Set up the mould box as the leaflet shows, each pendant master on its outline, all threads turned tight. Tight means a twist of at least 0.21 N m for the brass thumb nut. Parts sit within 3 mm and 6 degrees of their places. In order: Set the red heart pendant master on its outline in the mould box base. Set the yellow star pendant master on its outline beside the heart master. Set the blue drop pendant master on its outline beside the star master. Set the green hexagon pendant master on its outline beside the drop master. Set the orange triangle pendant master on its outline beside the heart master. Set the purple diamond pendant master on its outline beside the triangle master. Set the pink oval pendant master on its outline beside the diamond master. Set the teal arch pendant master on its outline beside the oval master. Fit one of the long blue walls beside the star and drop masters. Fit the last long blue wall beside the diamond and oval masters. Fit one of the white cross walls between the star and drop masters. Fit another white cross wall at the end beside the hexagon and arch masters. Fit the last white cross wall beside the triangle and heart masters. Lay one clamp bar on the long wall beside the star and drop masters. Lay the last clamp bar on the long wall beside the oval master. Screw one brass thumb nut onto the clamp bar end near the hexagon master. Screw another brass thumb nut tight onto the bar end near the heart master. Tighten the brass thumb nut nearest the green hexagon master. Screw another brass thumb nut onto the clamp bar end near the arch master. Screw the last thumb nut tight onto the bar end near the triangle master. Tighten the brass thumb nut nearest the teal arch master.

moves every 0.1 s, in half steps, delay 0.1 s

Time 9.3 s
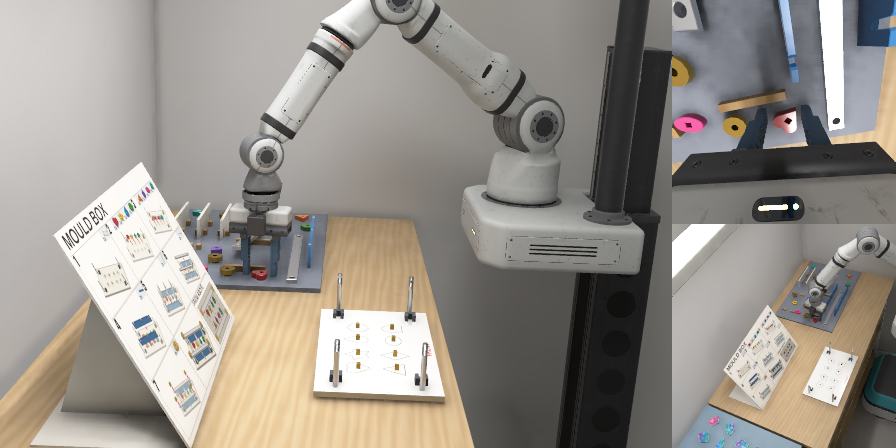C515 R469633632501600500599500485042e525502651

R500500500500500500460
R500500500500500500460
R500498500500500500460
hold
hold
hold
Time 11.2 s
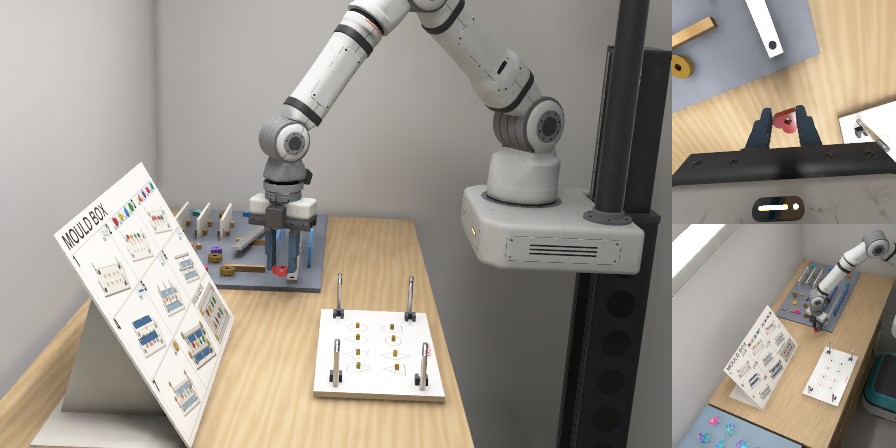C515 R481622604500600501595500468029e536496638

R548498395498530499500
R548498395498528499500
R547500392500528500500
R546502394500530500500
R546500394499530502500
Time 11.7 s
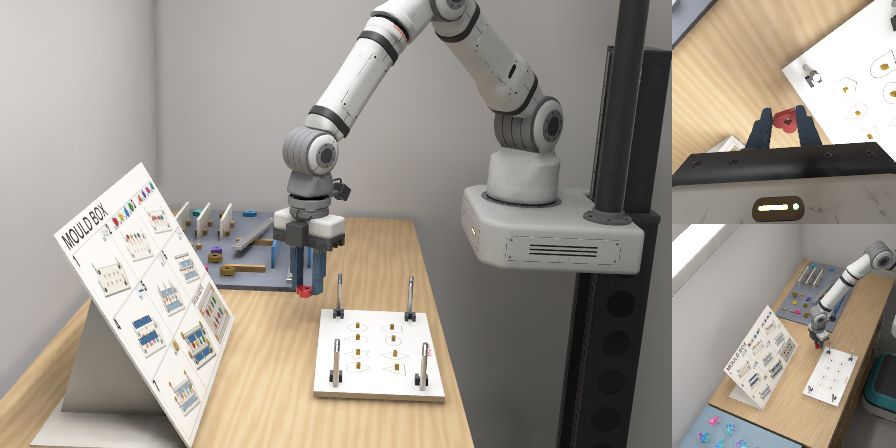C515 R495622575501600501582500443029e545501621

R548500395499530502500
R548498395500528500500
R548500395498526499500
R545502396498524499500
R543512402498518499500
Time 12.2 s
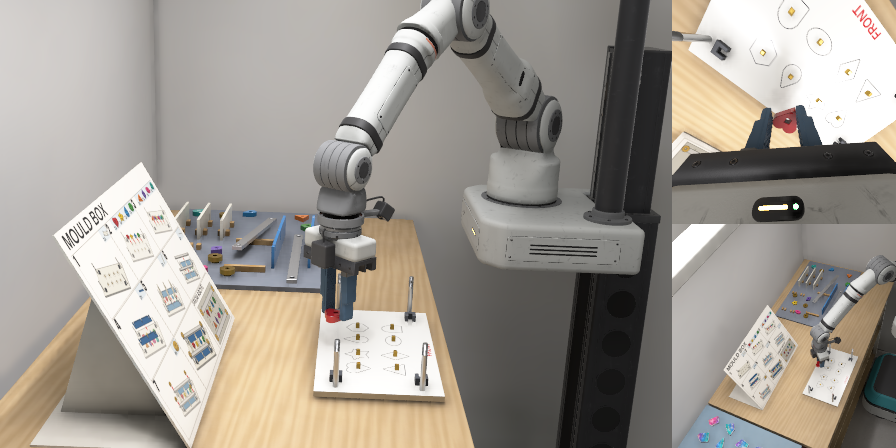C515 R506622549500600501566501425029e551509608

R538522411500512500500
R527532442
R511534476
R500522497
hold
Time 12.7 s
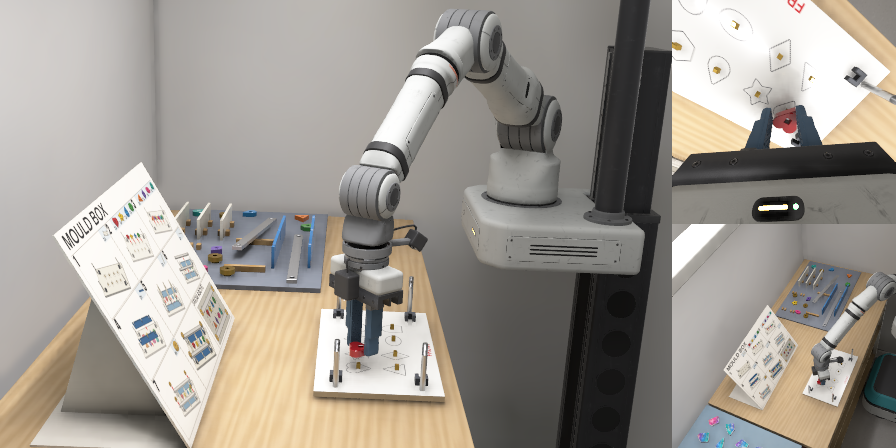C515 R513629534500600501560501420029e554519600

R500500500
hold
hold
R500502500
R498506499499502502500
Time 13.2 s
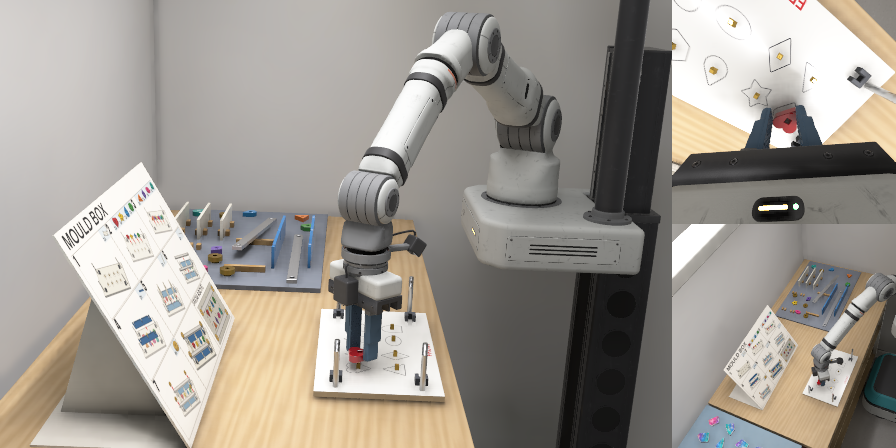C515 R513629534500600501560501420029e554519600

R498508499
R499508502
R500508500
R500508500
R500510500
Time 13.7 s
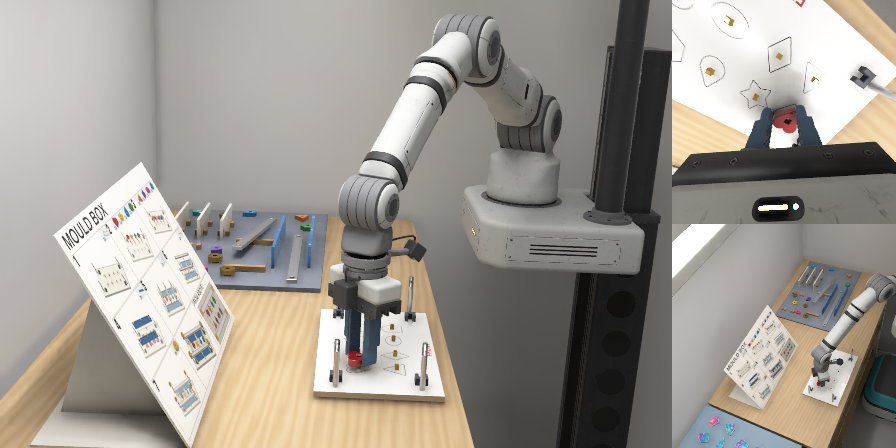C515 R513631534500600501559501419029e554520600

R500512500
hold
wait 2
R500500500500500500510
R500500500500500500509
hold
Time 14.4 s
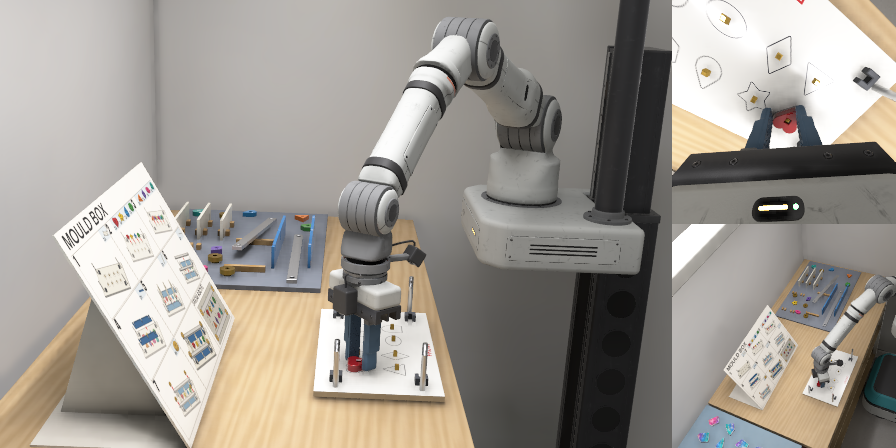C515 R513633534500600501559501419029e553521600

hold
hold
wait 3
R500484500
R498468503
R488452519
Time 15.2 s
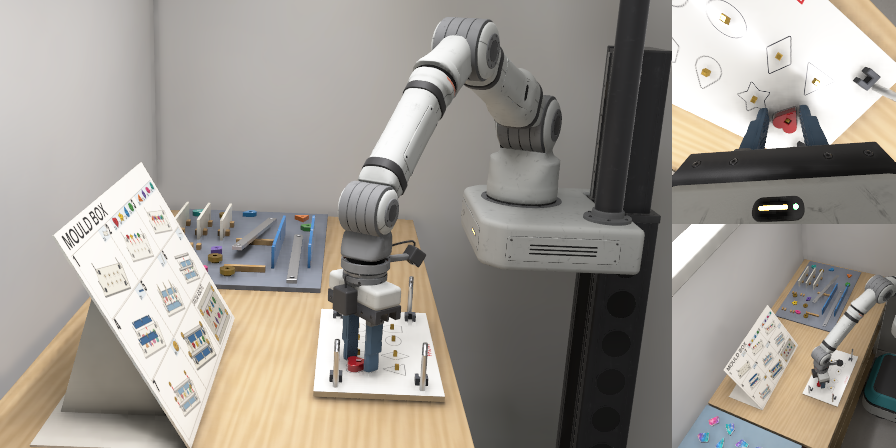C515 R513632534500600501559501419038e553521600

R474450541500500500509
R453460565
R440480585501502498500
R433496594
R431500596500502500500
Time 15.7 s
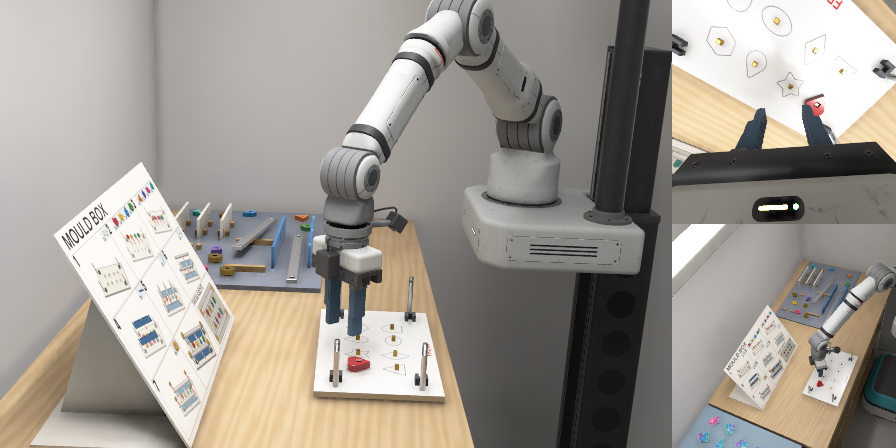C515 R503622548500600501559500419047e548510610

R433500594500502500500
R434500596500504500500
R433500594
R431498596502502501500
R433498597502502501500
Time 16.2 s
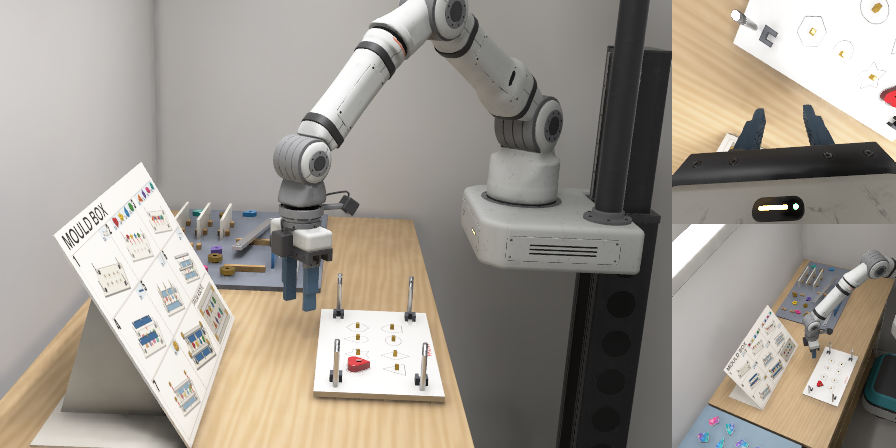C515 R487622569501600500557500418047e540506620

R433500597500504500500
R433500594500504500500
R433500594
R433500594502502501500
R433500594502504501500
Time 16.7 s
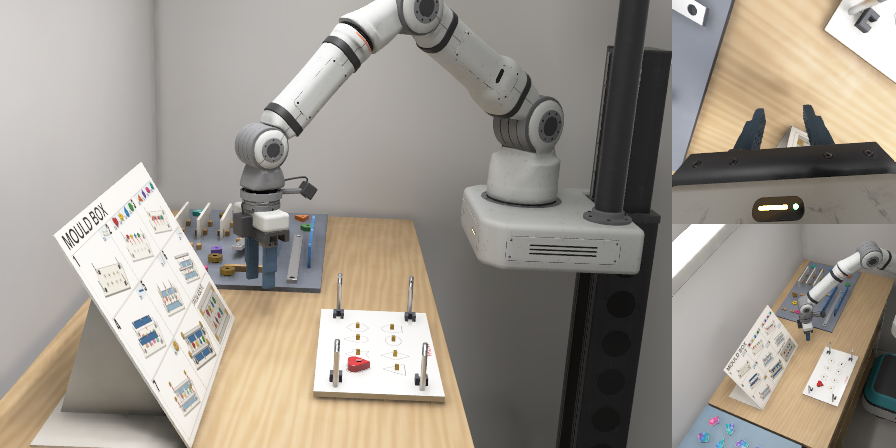C515 R470622593501600500555500416047e531505632

R433500594
R433500594500504500500
R433500594
R431498596
R433498594502502501500
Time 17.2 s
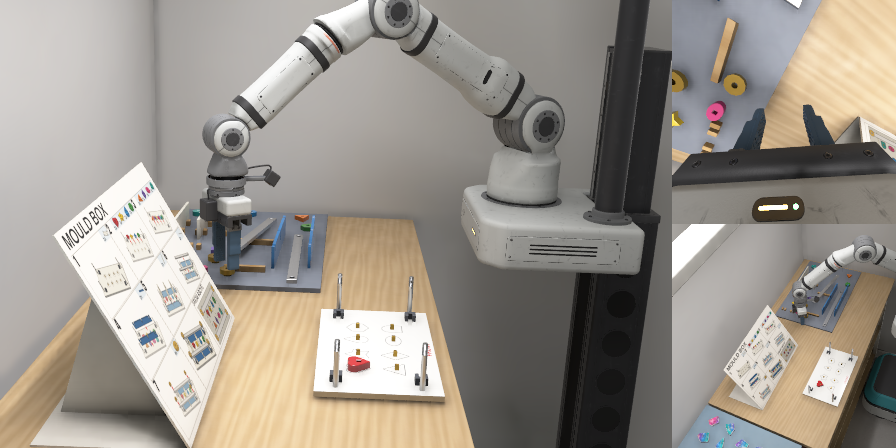C515 R451622618501600500553500415047e520509648

R433500594502504501500
R433500594
R434502596500502500500
R435506591
R441516583
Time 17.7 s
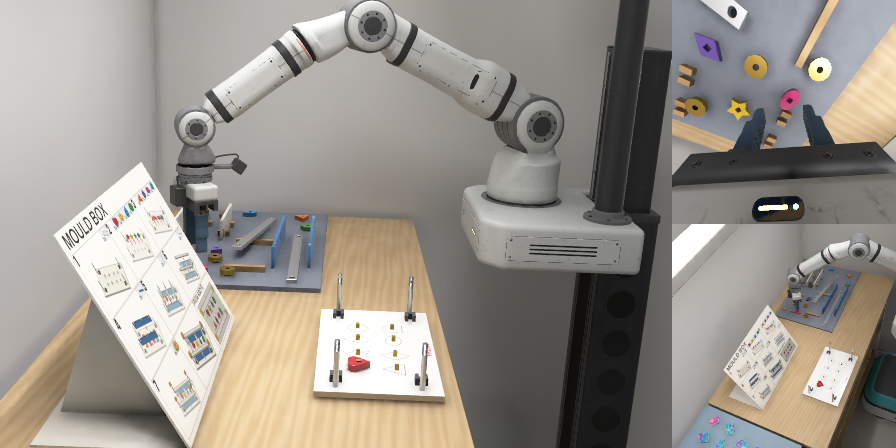C515 R436623639501600500551500414047e514516658

R459526557
R480530530
R494520508
hold
R500500500
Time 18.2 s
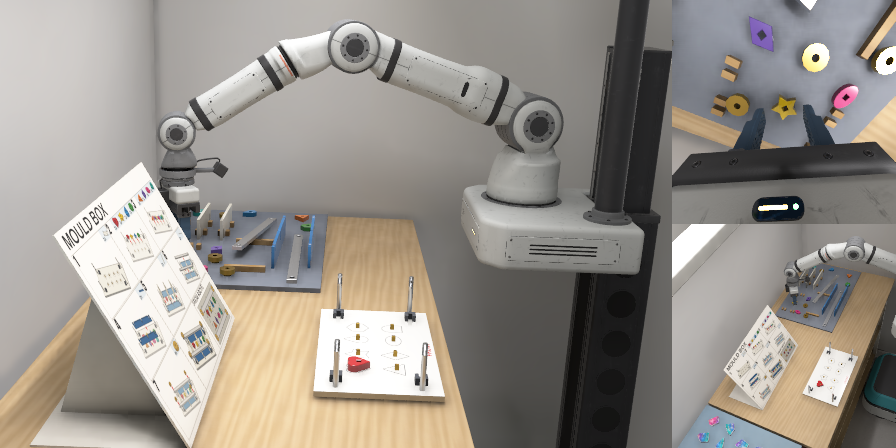C515 R427628652501600500551500414047e508526664

hold
hold
R501500498500516500500
R502502497500532500500
R502506494500554500500
R502508494500570500500
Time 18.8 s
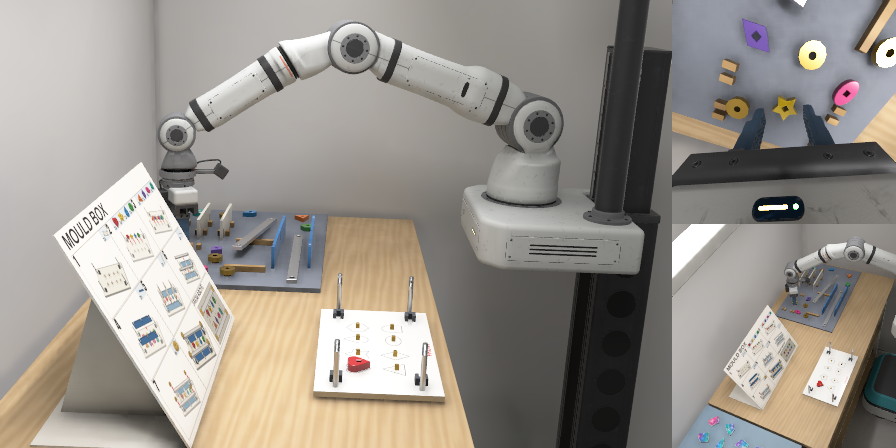C515 R427628652501600500538500408047e508526664

R502512497500572500500
R501514498500562500500
R500518500500538500500
R500518500500516500460
R500512500500502500460
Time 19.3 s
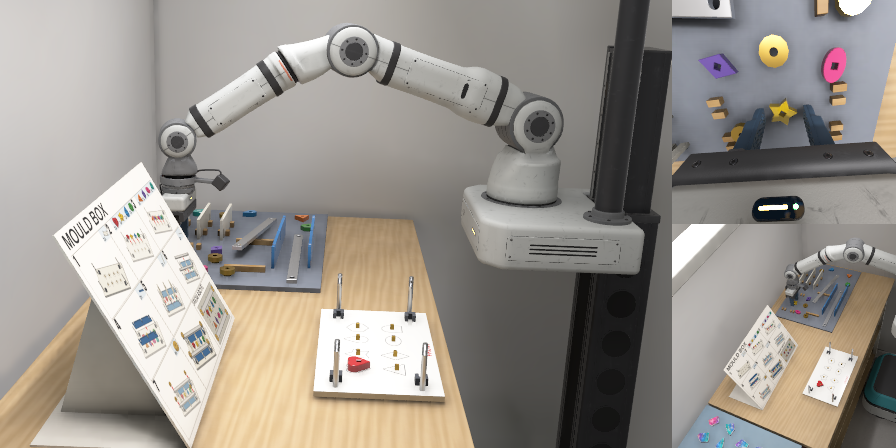C515 R427631651501600501492501400047e507527663

R502506501500498500460
R500500500500498500461
hold
R500500500
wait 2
R500484500
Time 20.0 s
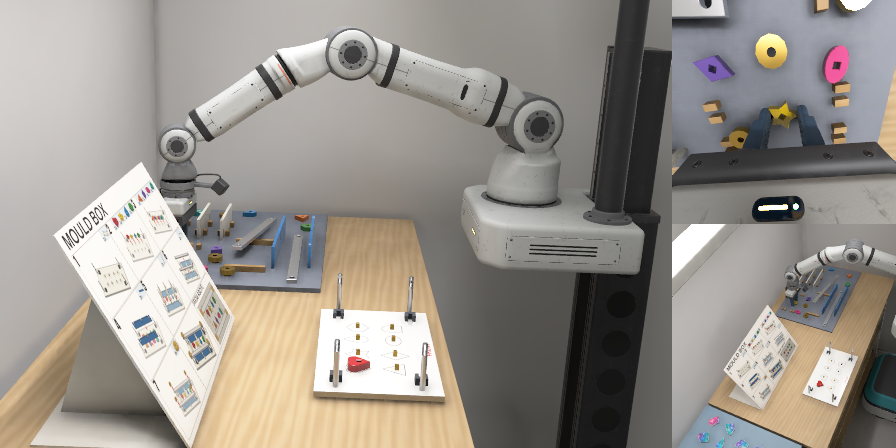C515 R427633651501600500491501400033e507529663

R504468495
R518452476500498500500
R538448454500494500500
R556460430500484500500
R567476416500472500500
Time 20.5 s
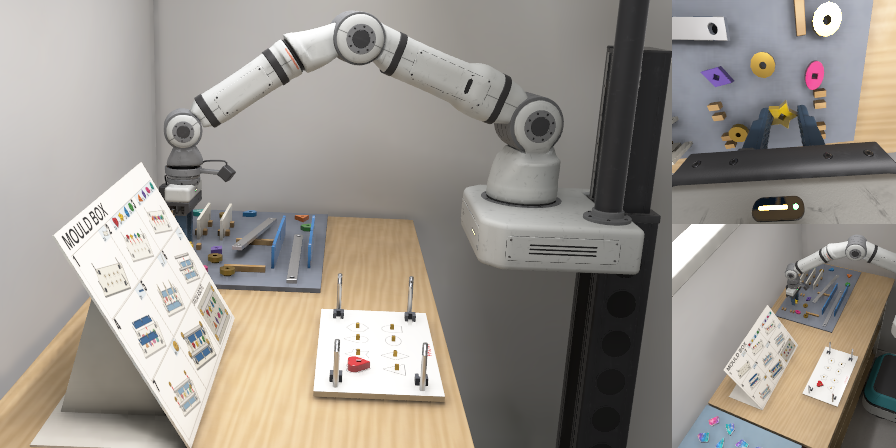C515 R432624645500600501494501400033e510521661

R573492408500456500500
R575498406500444500500
R573500408500434500500
R573500408498430499500
R573498408498430499500
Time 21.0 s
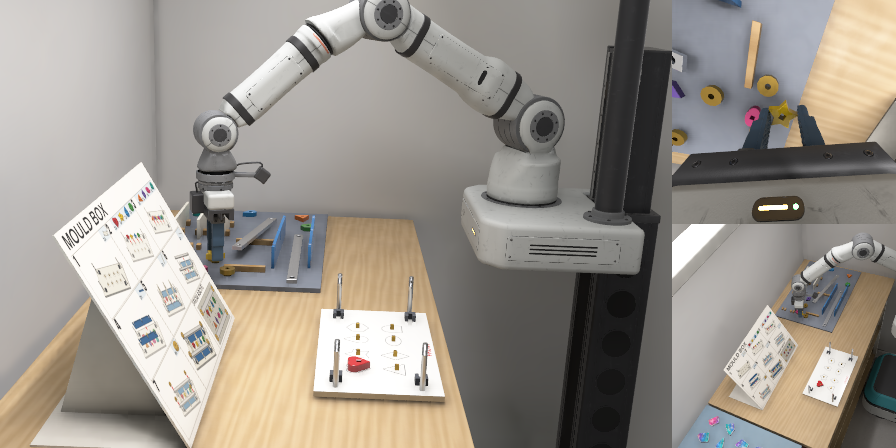C515 R452622620500600501543501410033e522508647

R573500408501430498500
R573498408500430500500
R575500406500430500500
R573498408498430499500
R573498408500430500500
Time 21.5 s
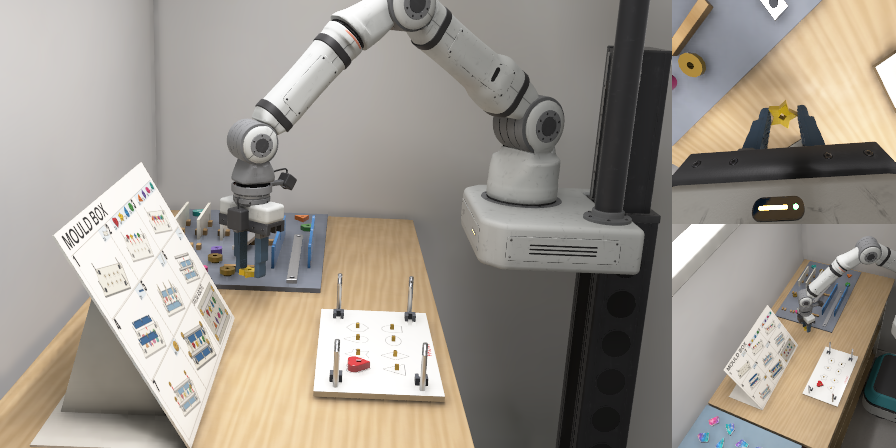C515 R469622600500600501584501445033e529504637

R572500406500430500500
R573500408500430500500
R573500408498430499500
R573500408498430499500
R572500406500432500500
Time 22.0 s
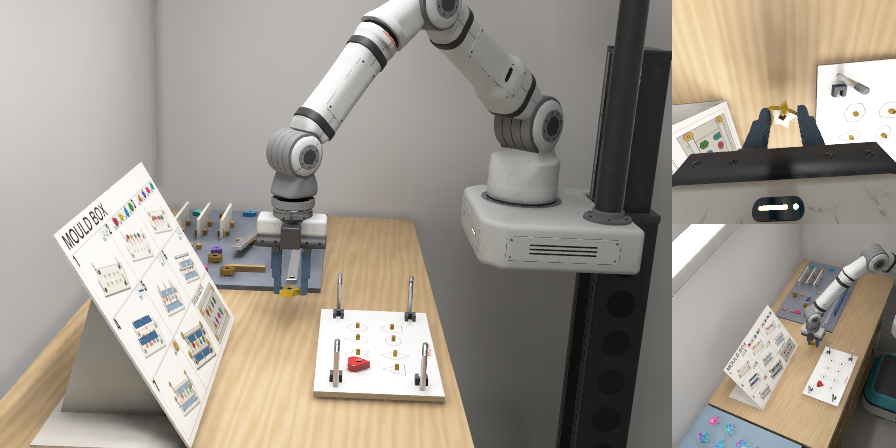C515 R487622577500600501600500503033e539503625

R573500405500434500500
R575500406500442500500
R573500408498452499500
R568508411498466499500
R562520419498480499500
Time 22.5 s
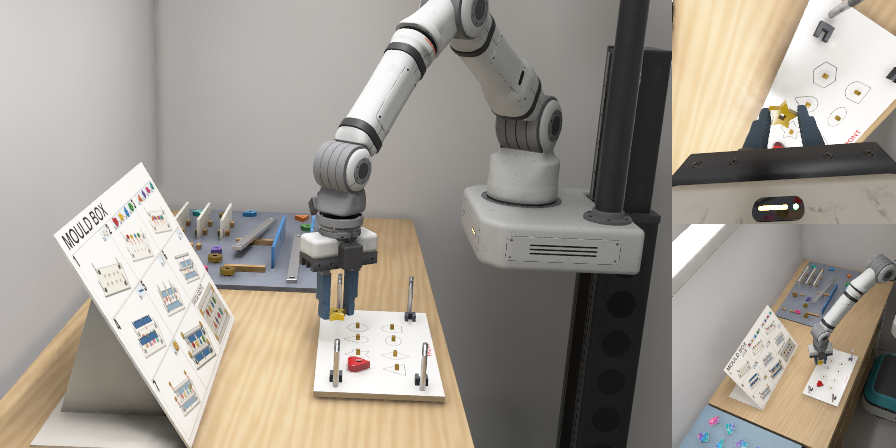C515 R505622554500600501586500551033e549505613

R543532447500490500500
R518534476
R502522497
hold
R500500500
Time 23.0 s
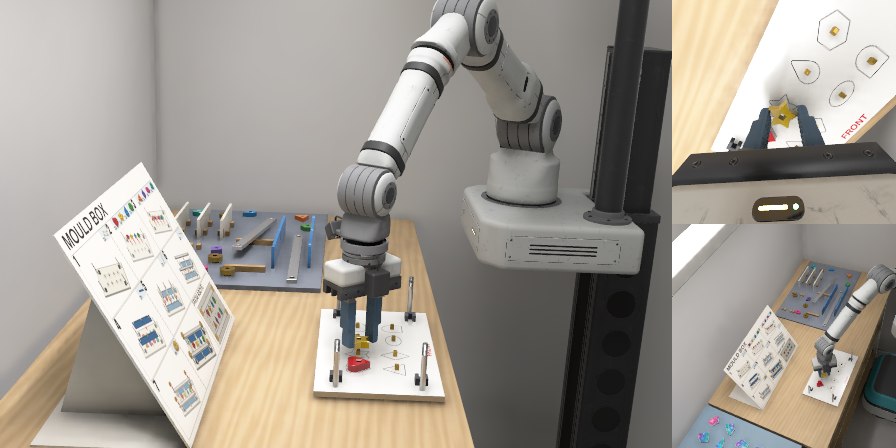C515 R513629545500600501582500557033e553512605

hold
hold
R500502500
R500504500
R500508500
R500508500
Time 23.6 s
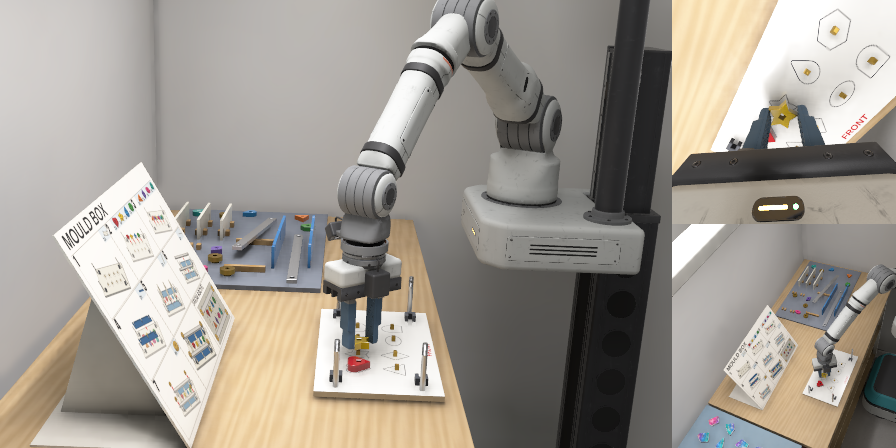C515 R513630545500600501582500557033e553512605

R500508500
R500508500
R500510500
R500510500
R500508500
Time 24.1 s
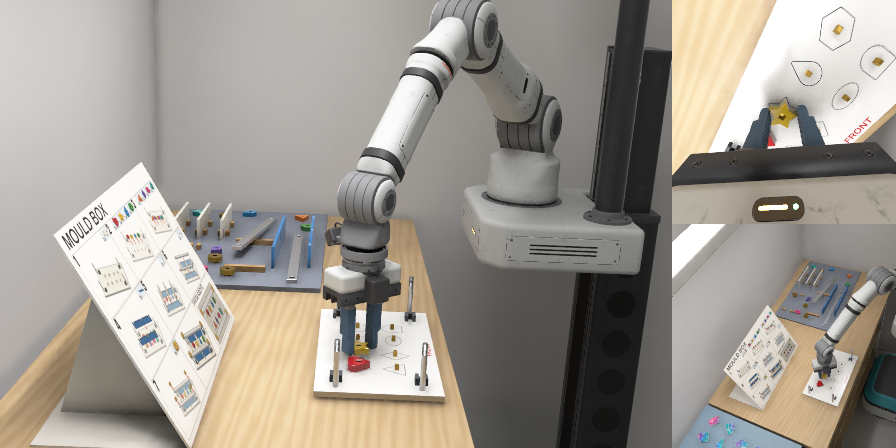C515 R513632545500600501582500557033e552514604

hold
hold
R500500500500500500510
hold
hold
hold
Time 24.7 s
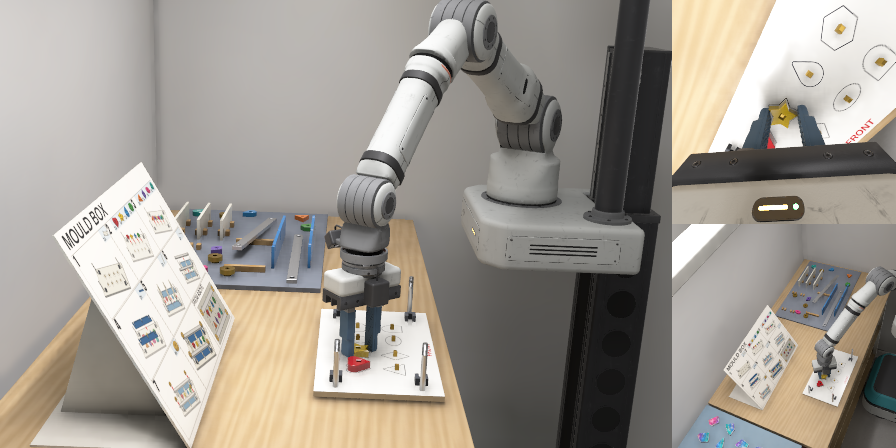C515 R513633544500600501582500557041e552514604

hold
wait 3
R500484500
R500466503
R497438510
R493420525500502500494
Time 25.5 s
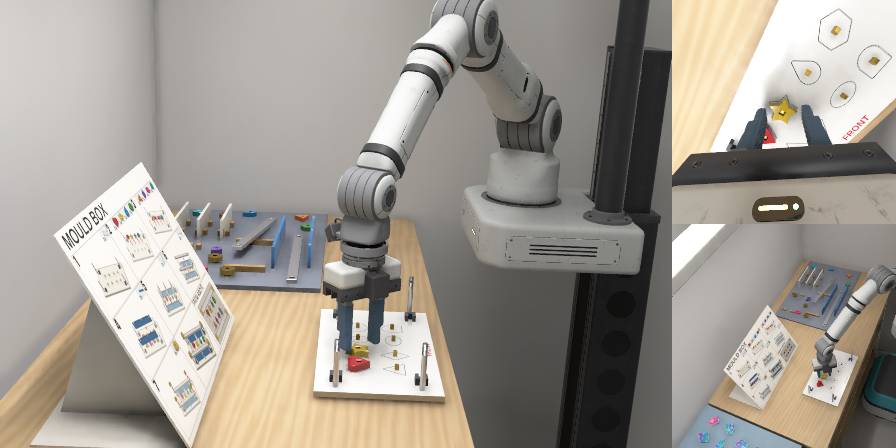C515 R513628545500600501582500557043e553512605

R485420556500504500500
R478436584500506500500
R472458605500512500500
R469472610501518498500
R468486614501524498500
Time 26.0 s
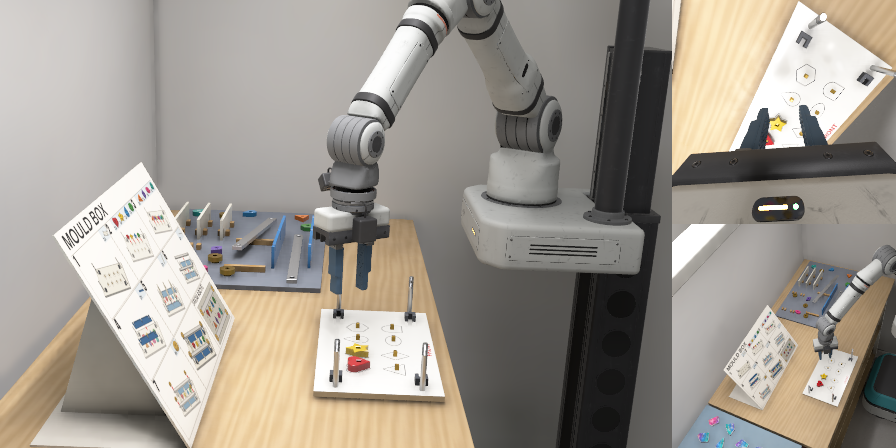C515 R507612565500600500587500550037e553494621

R468492614501530498500
R468498617502536501500
R470498615502540501500
R470500615502542501500
R468500614500544500500
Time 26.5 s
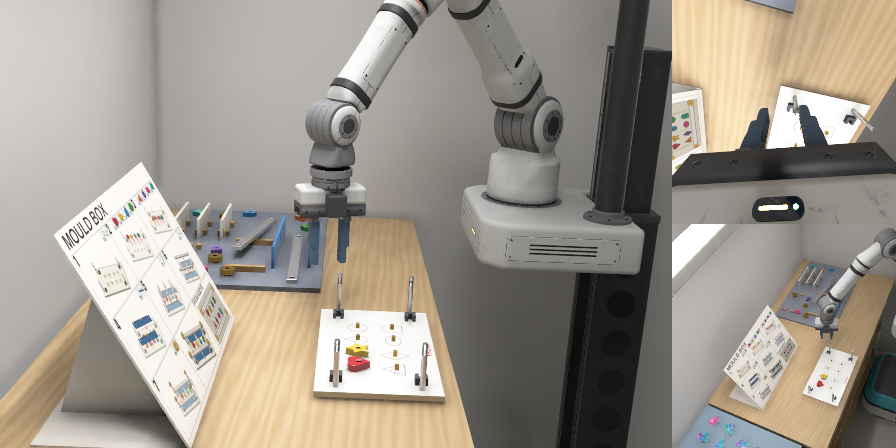C515 R499611594500600500598500521037e550486636

R467500616501544498500
R468498614501544498500
R470500615502544501500
R470500615502544501500
R470500615500542500500
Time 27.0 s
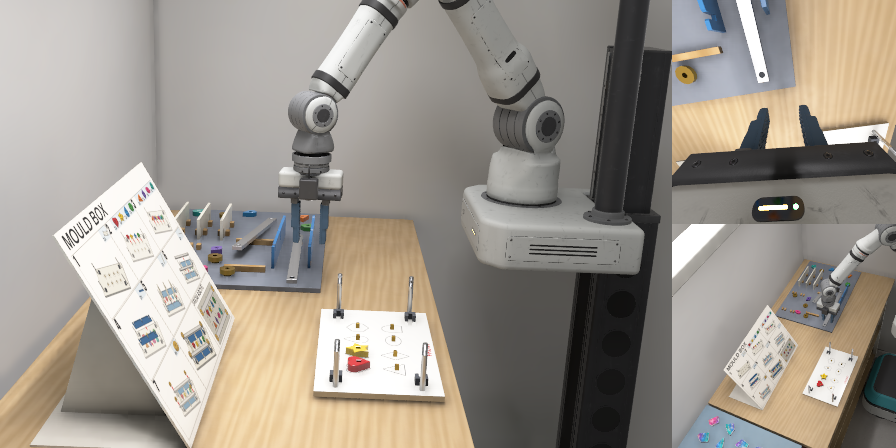C515 R491611619500600500599500487037e546483647

R468500614501542498500
R468500614502544501500
R468498614502544501500
R470498615500544500500
R467500616500544500500
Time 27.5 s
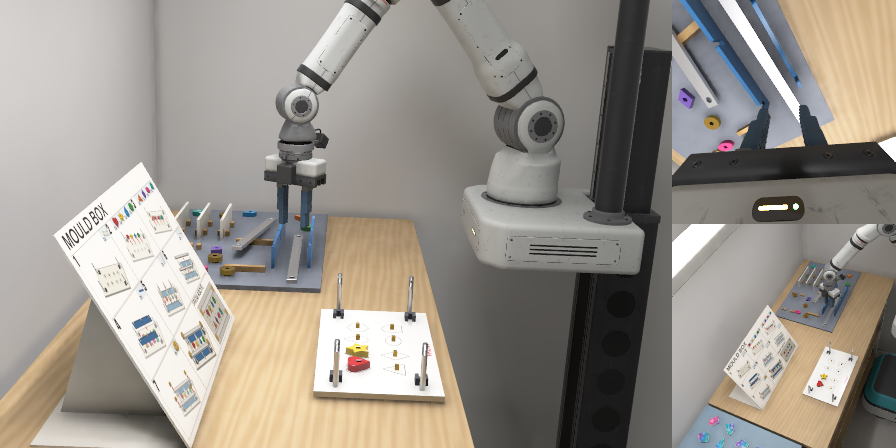C515 R483611648500600500587500451037e542481662

R467500616503544500500
R468500614503542500500
R470500615500542500500
R470500615500544500500
R470500615502544501500
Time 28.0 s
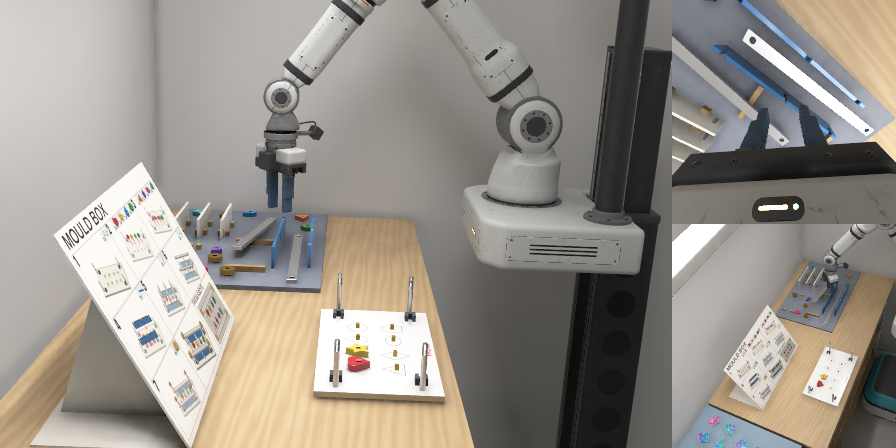C515 R474611679501600499560499420037e537484679

R468498614502544501500
R468500614502542501500
R467500616500542500500
R468500614501540498500
R468500614501536498500
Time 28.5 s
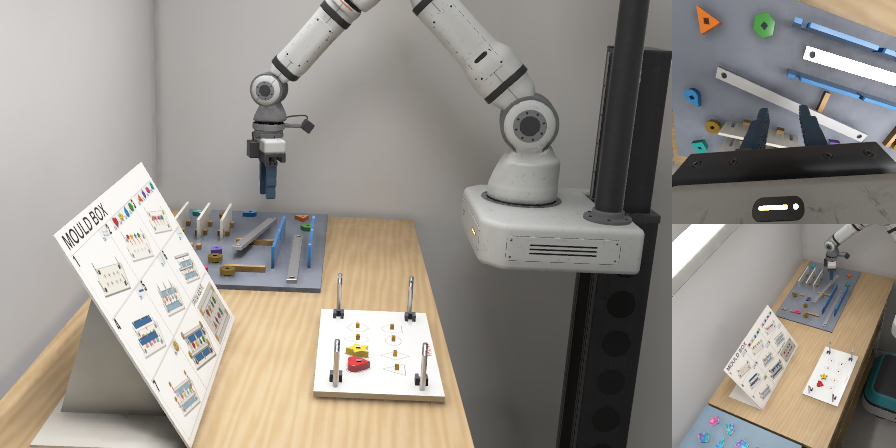C515 R466611705501600499530499405037e533488690

R468500614502530501500
R468502614502524501500
R468510614502518501500
R470524608500512500500
R478554581
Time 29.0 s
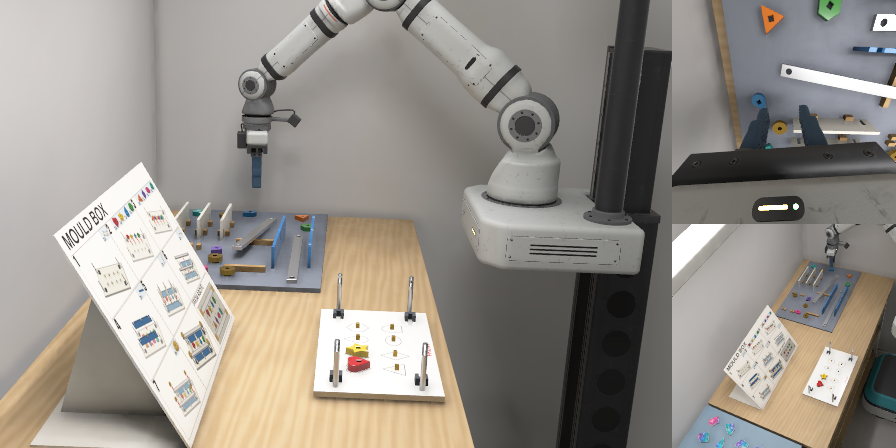C515 R457614736501600500507500400037e527500708

R488576549
R495576519
R498554506
R500526500502500501500
hold
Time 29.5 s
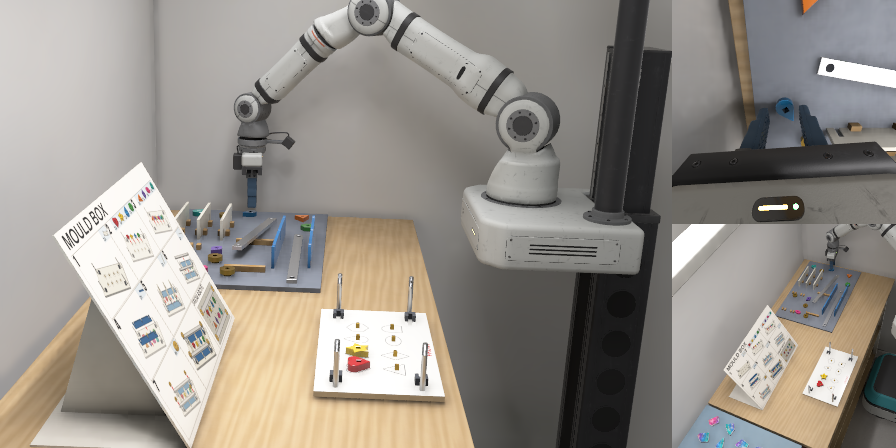C515 R455628742501600500507500400037e522510713

hold
hold
hold
R500512500500498500500
R498524499500496500500
R498528499
